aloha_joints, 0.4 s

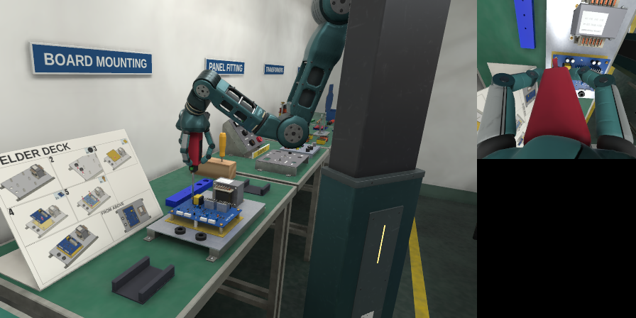R joints -64 8 115 -32 -95 -140, 295 298 988, 2 -3 -100, -98 -21 -1, 39, tips 0 -31 151, 25 15 151, -20 11 150. Torso joints 802. Base. Camera -623 646 1270, 84 -47 -27, -47 -88 6
[-1.118, 0.144, 2.005, -0.559, -1.661, -2.444, 0.26, 0.000, -0.031, 0.151, 0.025, 0.015, 0.151, -0.020, 0.011, 0.150, 0.802, 0.000, 0.000, 0.000]

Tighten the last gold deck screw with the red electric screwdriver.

[-1.114, 0.138, 1.972, -0.558, -1.630, -2.428, 0.16, 0.000, 0.000, 0.135, -0.012, -0.008, 0.126, 0.014, -0.008, 0.125, 0.801, 0.000, 0.000, 0.000]
